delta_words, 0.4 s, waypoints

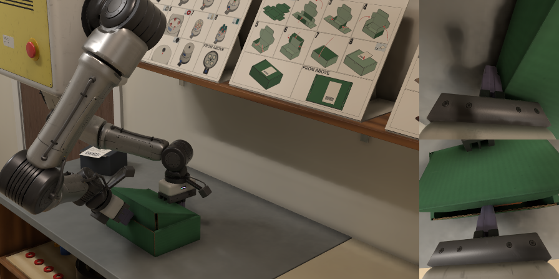R -214 781 1570, 53 71 47, 67 0 -75, 0. L -84 823 1682, -1 100 -1, -75 -1 -66, 0. Base. Camera 855, 0 34 94, 100 -1 0

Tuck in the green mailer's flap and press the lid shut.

R left 12 up 43 near 12 tipnear 3 tipleft 3 L left 1 down 9 away 1 tipaway 1 tipright 1 open 1 B500500500
